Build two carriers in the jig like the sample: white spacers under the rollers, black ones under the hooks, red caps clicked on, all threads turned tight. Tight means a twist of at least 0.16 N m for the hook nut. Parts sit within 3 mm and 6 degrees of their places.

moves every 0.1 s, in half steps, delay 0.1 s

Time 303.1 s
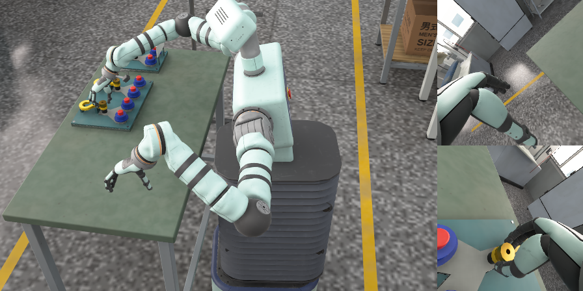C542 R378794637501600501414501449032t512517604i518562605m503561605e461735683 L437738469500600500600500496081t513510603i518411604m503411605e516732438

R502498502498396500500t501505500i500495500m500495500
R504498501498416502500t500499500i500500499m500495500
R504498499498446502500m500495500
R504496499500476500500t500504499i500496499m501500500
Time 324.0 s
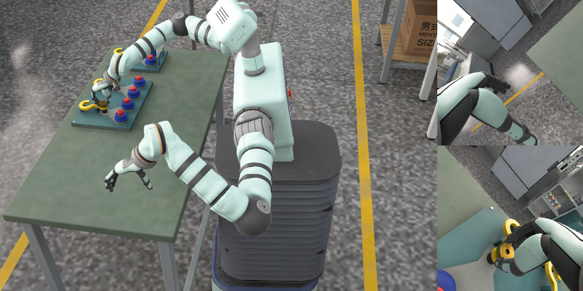C542 R377794637500600500401500516021t513521604i518555605m504554604e458732679 L437738470500600499600500496081t513510603i518411604m503411605e516732438

R502502498500516498500e490496486
R502502498500512500500
hold
hold
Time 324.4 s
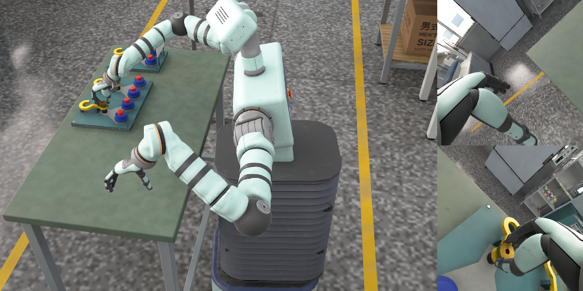C542 R378794637500600500403500524021t513521604i518555605m504554604e457731678 L437738469500600499600500496081t513510603i518411604m503411605e516732438

R501502496500512498500m500494498
R501502496500524498500
R501502496500530500500
R500502498500534500500
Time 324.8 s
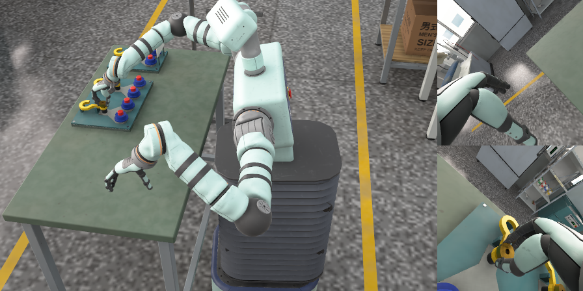C542 R378794637500600500406500535021t513521604i518555605m503554604e456731676 L437738470500600499600500496081t513510603i518411604m503411605e516732438

R500502498500536498500
R500502498500534498500
R501502496500522500500
hold
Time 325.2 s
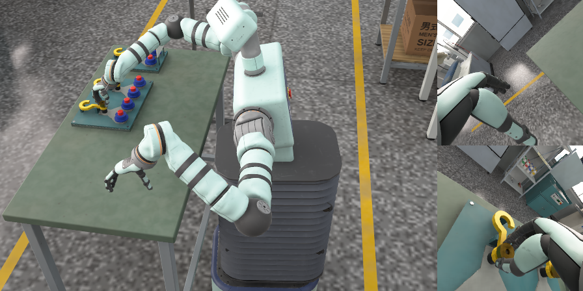C542 R378794637500600500418500557021t513521604i518555605m503554604e453731671 L437738469500600499600500496081t513510603i518411604m503411605e516732438

hold
R502502498500508498500
R502502500500516498500
R502502498500512498500
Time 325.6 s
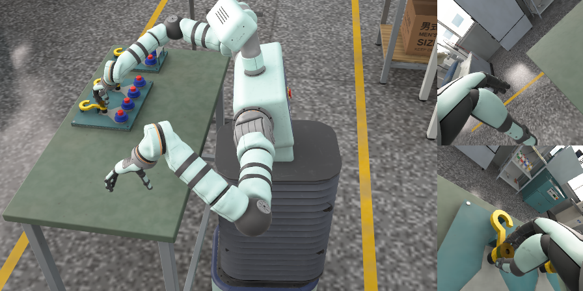C542 R378794637500600500422500562021t513521604i518555605m503554605e452731670 L437738470500600499600500496081t513510603i518411604m503411605e516732438

hold
hold
R502502498500508500500
R502502498500516500500
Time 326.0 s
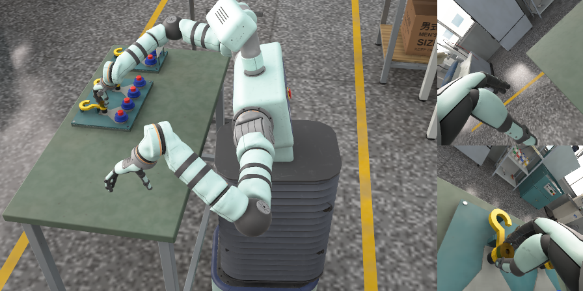C542 R378794637500600500425500566021t513522604i518555605m503554605e451730669 L437738470500600499600500496081t513510603i518411604m503411605e516732438

R502502498500512498500
hold
hold
R502502498500514500500
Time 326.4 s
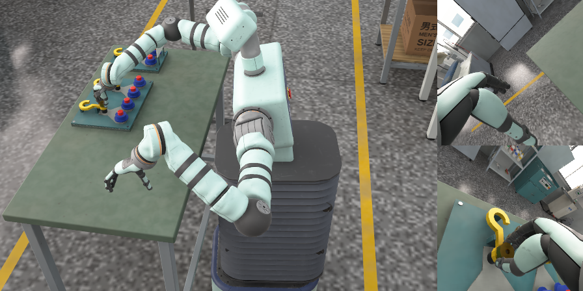C542 R378794637500600500429500571021t513522604i518556605m503554605e450730667 L437738469500600500600500496081t513510603i518411604m503411605e516732438

R500502498500526500500
R500502498500520498500
hold
hold
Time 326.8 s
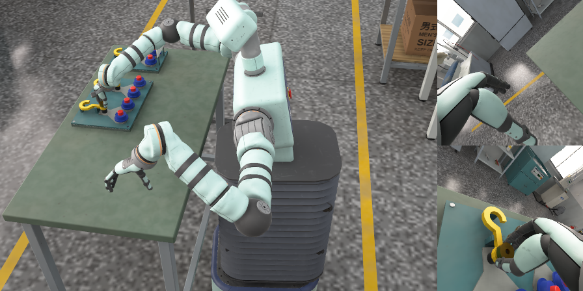C542 R378794637500600500439499580021t513522604i518556605m503554605e449730664 L437738469500600500600500496081t513510603i518411604m503411605e516732438

hold
R502498502500500500500
hold
hold
hold
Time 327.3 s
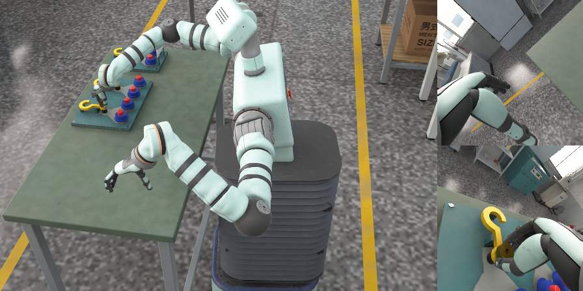C542 R378794637499600501440499580021t513521604i518555605m503554605e449730664 L437738469500600500600500496081t513510603i518411604m503411605e516732438

R502498502500500500500
hold
hold
hold
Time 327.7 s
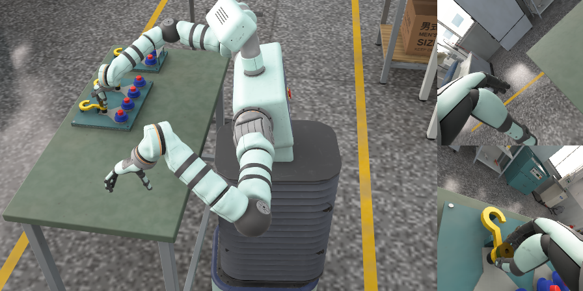C542 R378794638499600501440499580021t514521604i518555605m503554605e449730664 L437738469500600500600500496081t513510603i518411604m503411605e516732438

R502498502500500500500
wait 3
Rt503520493i499486495m501496499
Rt501508498i499494498m500498499
Rt500499500i500501500m500501500
Rt500499500i500501500
Rt500499500i500502500m500502500
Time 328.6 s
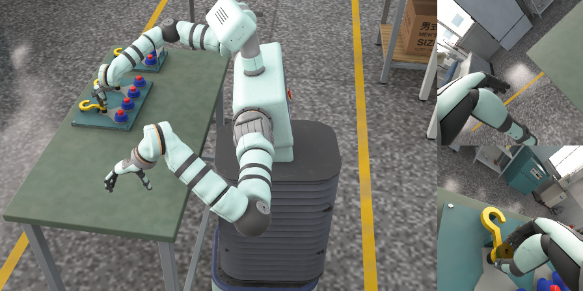C542 R378794638499600501440499580024t514519604i518557605m503555605e449730664 L437738469500600500600500496081t513510603i518411604m503411605e516732438

Rt500499500i500502500m500503500
Rt500496500i500505500m500506500
Rt500496500i500505500m500506500
Rt500497500
Rt499500500
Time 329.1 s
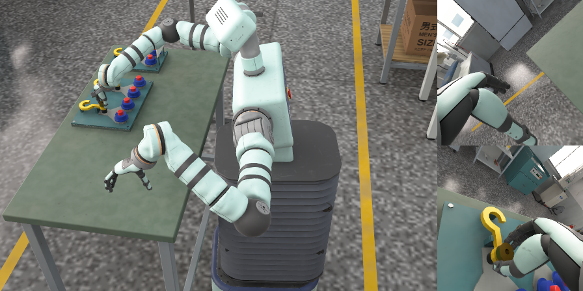C542 R378794638499600501440499580034t513515604i518562605m503561605e449730664 L437738469500600500600500496081t513510603i518411604m503411605e516732438

Rm500501500
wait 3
R502496498498478498500t500503500i500498500
R501496496498452498500t500507499i500496499m500499500
R500498500498426500500t500502500i500499500m500500501
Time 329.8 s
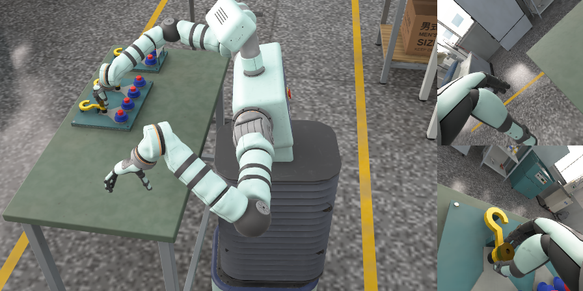C542 R377794637500600500431500572032t513517604i518562605m503562605e450730666 L437738469500600500600499496081t513510603i518411604m503411605e516732438

R504498503500406500500t500498500
R504498503500396500500
R504498503498394500500e534506545
R504498503498396500500
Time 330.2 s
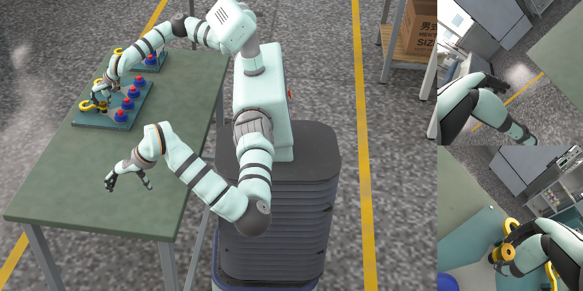C542 R378795637501600501400501509032t513517604i518562605m503562606e457733678 L437738470500600500600500496081t513510603i518411604m503411605e516732438

R503498496498400500500
R501498492498402500500m502501500
R500496500500402500500t500501500i500499500m501498500
R502496502500412502500t500504500i500495500m500495500
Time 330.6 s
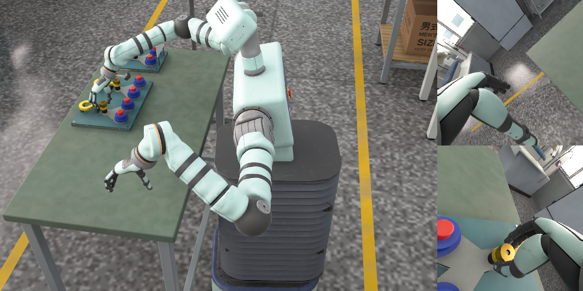C542 R378794637501600501421502439032t513517604i518562605m503562605e461736682 L437738469500600500600500496081t513510603i518411604m503411605e516732438

R504498501498432502500m500495500
R504498501498460502500t500504500i500495500m500495500
R504496501500484502500t500499500i500495500m500495500
Ri499500500m500495500
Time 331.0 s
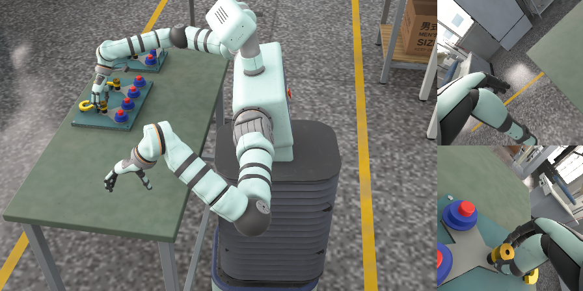C542 R378794637500600500454500411025t513519604i518557606m503556606e457743676 L437738470500600499600500496081t513510603i518411604m503411605e516732438

R502498500500500500500t500507499i499496499m500498499
Rt501518496i499491497m500496498
Rt501520495i500489497
Rt501519495i500488497m501494498
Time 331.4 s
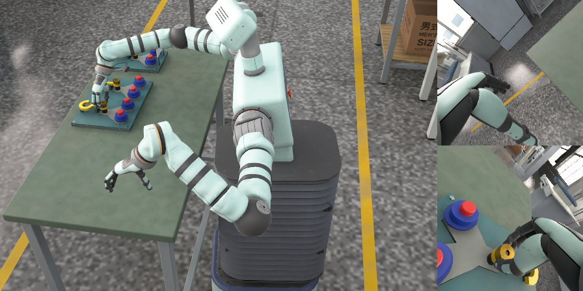C542 R378794637500600500454500411022t513520604i517555605m503555605e457743676 L437738469500600500600500496081t513510603i518411604m503411605e516732438

Rt501519494i500488496m501493497
Rt501520494i499487496
R502498500500510500500m500492497
R502498500500522500500t501521494
R502500502500532500500t502522493
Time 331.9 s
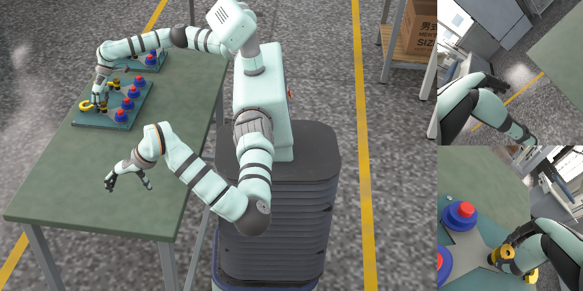C542 R378794637500600500450500414021t513521604i518554605m503555605e457743677 L437738469500600500600500496081t513510603i518411604m503411605e516732438

R502500502500540500500
R502502502500544500500t503524492i499486495m501492497
R502502500500542500500t503525491i499484494m501491496e506474513
R502502500500530500500
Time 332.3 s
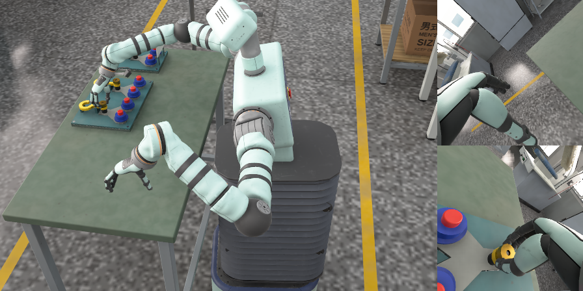C542 R378795637500600500426500433021t512521604i518554605m504555605e460740681 L437738469500600500600500496081t513510603i518411604m503411605e516732438

Ri499485495
Ri499486495
hold
R502500502500500500500
R502500502500510500500
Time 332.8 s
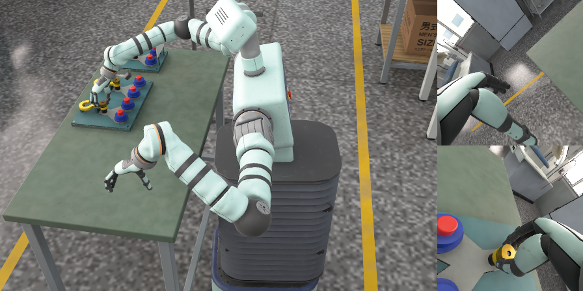C542 R378795637500600500420500440021t511521604i518553605m504555605e460737682 L437738469500600500600500496081t513510603i518411604m503411605e515732438

R502500502500522500500t506526491
R502500502500520500500
R502500502500510500500
hold
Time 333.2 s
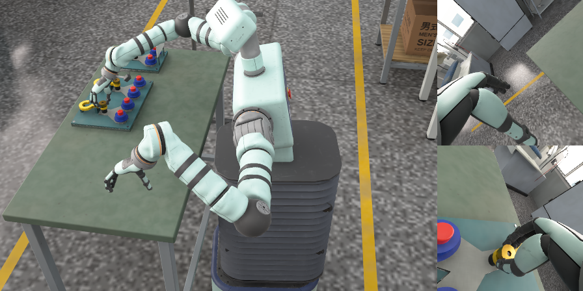C542 R378795636500600500414500450021t511521604i518553605m504555605e461735683 L437738469500600500600500496081t513510603i518411604m503411605e516732438

hold
Rt504517495i499491497m500493498
Rt501504499i500498499m500498499
Rt500499500i500501500m500501500
Rt500499500i500501500m500501500
Rt500499500i500502500m500502500
Rt500498500i500502500m500503500
Rt501495500i500507500m500507500
Rt502496500i499508500m500508500
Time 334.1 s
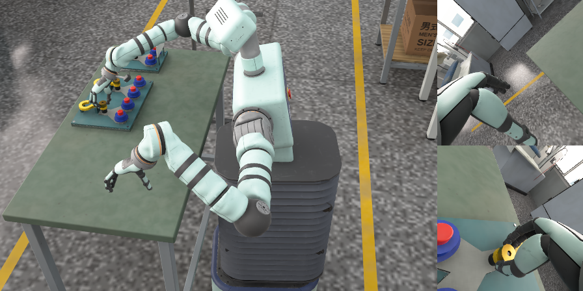C542 R378795637500600500413500450026t511518604i518556605m504557605e461735683 L437738469500600500600500496081t513510603i518411604m503411605e516732438

Rt502498500i500505500m500508501
Rt501500500
Rm499501501
Rt500501500m500498500
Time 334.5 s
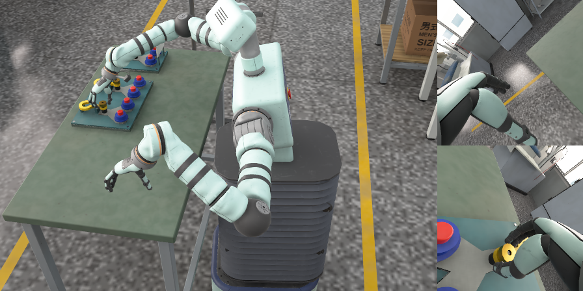C542 R378795637500600500413500450037t512515604i518563605m504566605e461735683 L437738469500600500600500496081t513510603i518411604m503411605e516732438

Rm500497500
hold
hold
R502496502t500503500i500497500m500496500
R502494502t500504500i500496500m500495500
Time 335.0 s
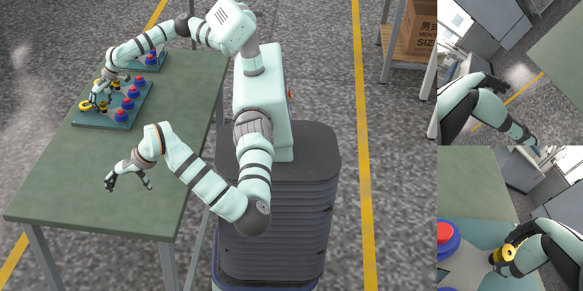C542 R378795637500600500413500450035t512516604i518563605m504563605e461735683 L437738469500600500600500496081t513510603i518411604m503411605e516732438

R502494502t500504500i500496500m500495500
Rt500504500i500496500m500494500
R502496502t500501500i500496500m500500499
Rt500499500i500496500m500500499
Ri500496500
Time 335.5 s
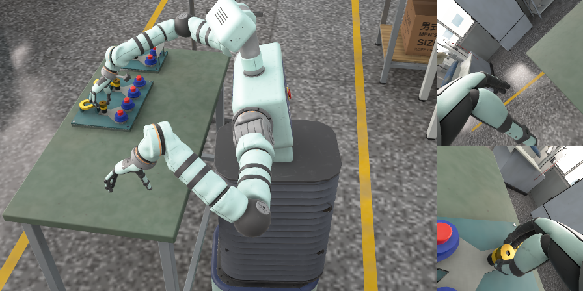C542 R377794637500600500413500450027t513519605i518557605m504559606e461735683 L437738469500600500600500496081t513510603i518411604m503411605e516732438

Rt500506499i499498500m500497500
Rt501512498i499495498m500495499
Ri499495498
Rt501511498i500493498m500497499
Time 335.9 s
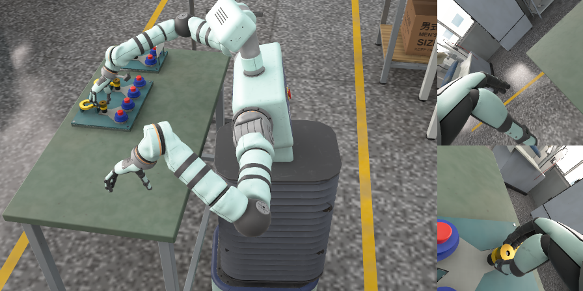C542 R378794637500600500413500450024t513520604i518556605m504557605e461735683 L437738469500600500600500496081t513510603i518411604m503411605e516732438

Rt501513497i500492498m500496499
Rt501515496i500490498m500495499
Rt501516495i499490497
R502496500500504500500t501517495i499490497m500495498
R502498500500516500500t502519494i499489496m500494498
R502498500500530500500t502517495i499490497m500495498
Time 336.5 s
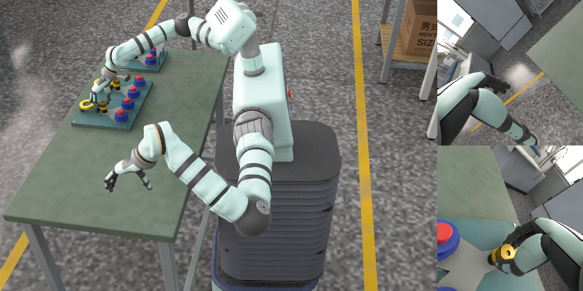C542 R378794637500600500413500451022t512521604i518555605m504556605e461735683 L437738469500600500600500496081t513510603i518411604m503411605e516732438

R502500500500542500500t503519495i499489497m500494498
R502502500500550500500t505522493i499488496m500493497
R502502500500552500500t507523493i499487496m500492497
R500500500500550500500i499487495
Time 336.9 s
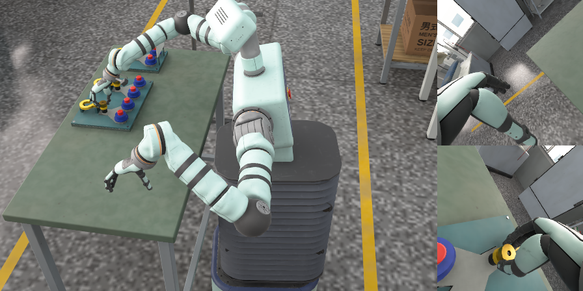C542 R378795637500600500402500479021t508521604i518555605m503556605e460732682 L437738469500600500600500496081t513510603i518411604m503411605e516732438

R500500500500532500500t510522493
hold
Rt513522493i498488496m501494498
hold
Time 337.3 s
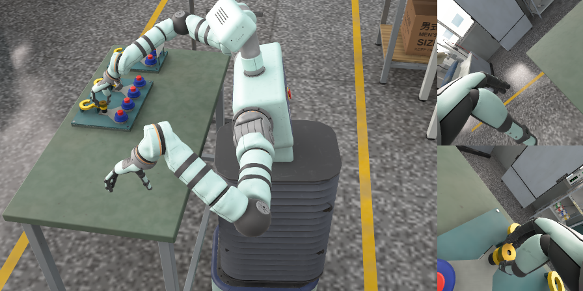C542 R377795637500600500400500502020t506522604i519554605m503555604e459731680 L437738469500600500600500496081t513510603i518411604m503411605e515732438

R502500498500502500500
R502500498500512500500
R503500496500520500500t514523493
R501500496500516500500
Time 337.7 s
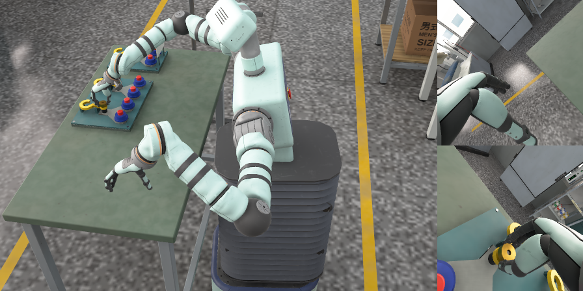C542 R377795637500600501400500506020t507522604i518554605m504555605e458731680 L437738470500600499600500496081t513510603i518411604m503411605e516732438

hold
Rt515523492
hold
R502500498498502498500
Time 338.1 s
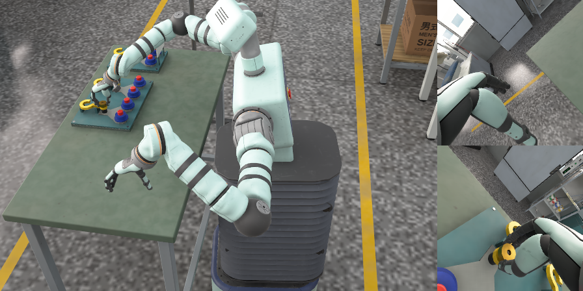C542 R377795637500600501401499512021t507522604i518554605m504556605e458731679 L437738470500600499600500496081t513510603i518411604m503411605e515732438

R502500498498510498500t516524492
R502500498500518500500
R502500498500514500500
hold
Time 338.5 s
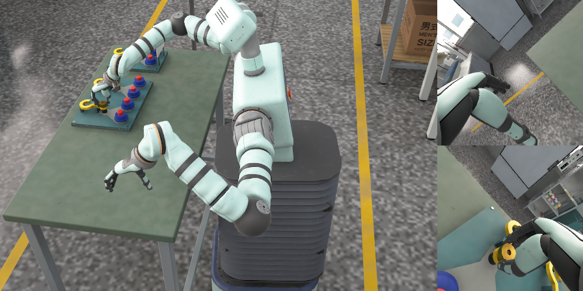C542 R377795637500600500402500518021t508521604i518554605m504556605e457731678 L437738470500600499600500496081t513510603i518411604m503411605e516732438

Rt502519493i499487495m500492497
Rt491512495i500488496m500492498
R504496503t490508498
hold
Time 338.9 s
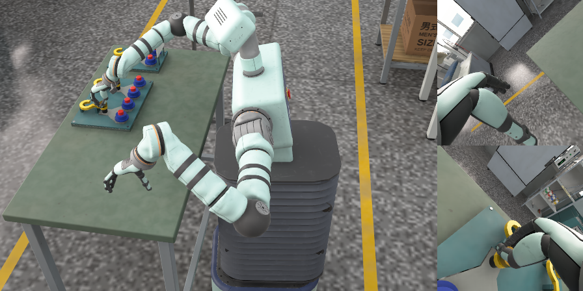C542 R377795636500600500402500521001t525538599i517549603m503553604e456731677 L436738469501600500600499496081t513510603i518411604m503411605e516732438

Rt492508497i499491497m501492498
Ri499490497m501491498
Rt495504498m501491497
Rt495499501i500494498m500494498
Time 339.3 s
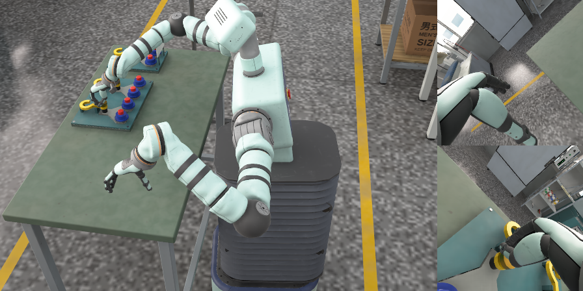C542 R376794636500600500402500521000t522542599i517547604m503552605e456731677 L436738469501600500600499496081t513510603i518411604m503411605e516732438

Rt492487504i500505500m500503499
Rt491476506i500514501m500509500
Rt490473506i500515501m500510500
R509502507t488469506m500508501
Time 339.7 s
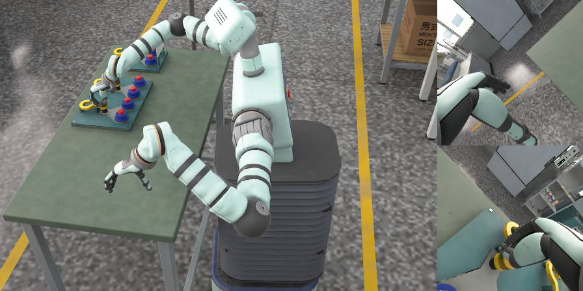C542 R376794635500600500402500521005t523539599i517556605m503558605e456731677 L436738469501600500600499496081t513510603i518411604m503411605e516732438

Rt487469503
Rt489482499m500501500
Rt498500499
Rt502507500
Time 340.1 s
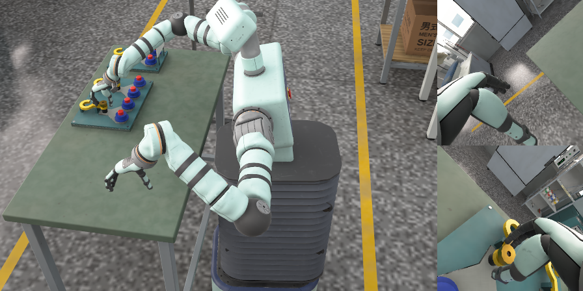C542 R377795637500600500402500521044t509506604i518563605m503563605e457731678 L437738470500600499600500496081t513510603i518411604m503411605e516732438

Rt504509500
hold
hold
hold
hold
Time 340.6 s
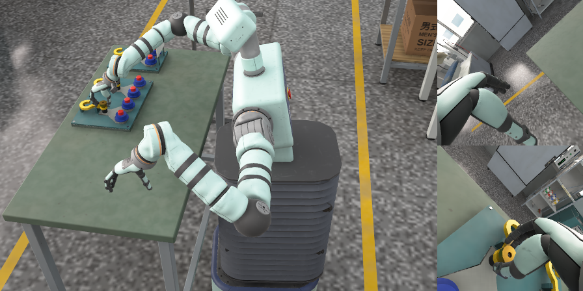C542 R377795636500600500402500521035t512515604i518563605m504563605e456731677 L437738469500600500600500496081t513510603i518411604m503411605e516732438

Rm501501501
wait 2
R504498503500480500500m500500501
R505496505500456500500t500505500i500497500m500498500
R505496505498432500500t501512499i500493499m500496499
R503496505498416500500t501515497i500490498m500494498
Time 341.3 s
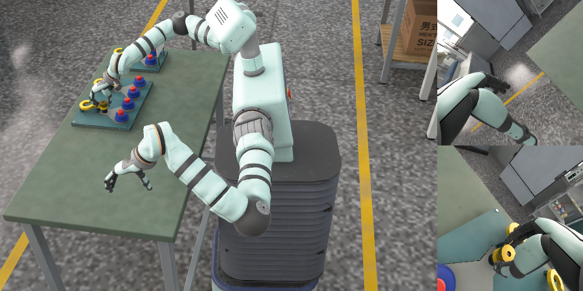C542 R378794637501600501400501498031t513518604i517561605m504562605e458731680 L437738469500600500600500496081t513510603i518411604m503411605e516732438

R501496504500424502500t502520495i500487497m500493498
R500496502500444502500t501521493i500487497m500493498
R500496502498470500500i499490497
R498496502t499522492i499488496m500492498
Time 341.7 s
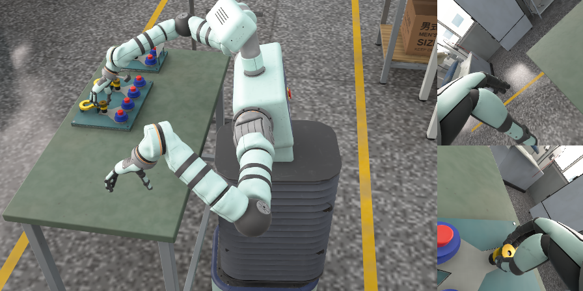C542 R378795637500600501413500451020t516523604i518554604m504557604e461734683 L437738469500600500600500496081t513510603i518411604m503411605e516732438

Rt498522492
hold
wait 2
R499498504502512500500
R499498504502522500500t497523492
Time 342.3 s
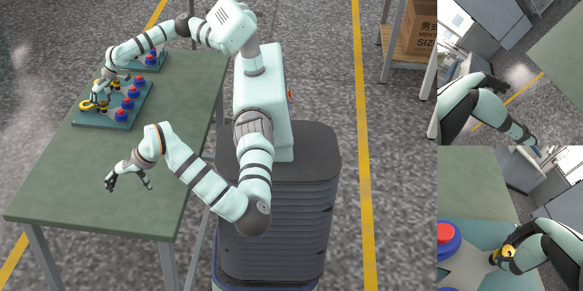C542 R378794637500600500414500449019t516523604i518554604m503556604e461735683 L437738469500600500600500496081t513510603i518411604m503411605e515732438

R500498502500530500500
R499500504500536500500
R497502504500538502500
R497502506500536502500
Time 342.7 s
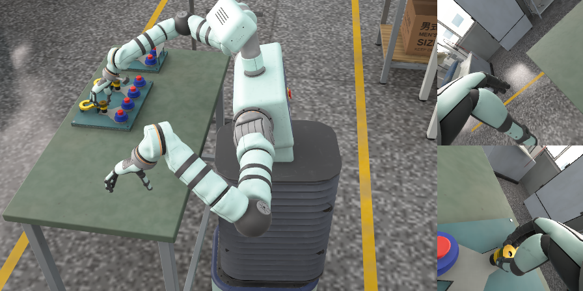C542 R378794636501600500405501468020t512523604i518553604m504557605e460733682 L437738469500600500600500496081t513510603i518411604m503411605e516732438

R499502506500524500500i499491497
Rt505524491
R497502508500504500500
hold
